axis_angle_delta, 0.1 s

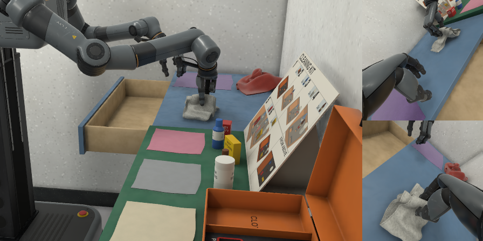R 647 -13 853, 0 -3 -100, 10 99 -3, 8, tips 15 23 123, 24 48 124, 6 47 125, -14 42 57. L 516 232 879, 15 -8 -99, -87 46 -17, 45, tips 17 -16 124, 26 -78 124, 6 -78 124, -13 -41 67. Base. Camera 684 -1485 1336, -7 93 -36, 100 9 3

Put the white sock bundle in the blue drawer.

right position: -0.3 -0.1 1.8; rotation: 0.10 -0.02 -1.00 5.0; gripper: 0.1; thumb: 0.5 3.8 -1.4; index: -0.1 -1.7 -0.8; middle: 0.0 -1.6 -1.0; ring: 0.0 -0.1 0.0
left position: 0.0 0.0 0.0; gripper: 4.5; thumb: 0.0 0.0 0.0; index: 0.0 -0.1 0.0; middle: 0.0 0.0 0.0; ring: 0.0 0.0 0.0
base: 0.0 0.0 0.0
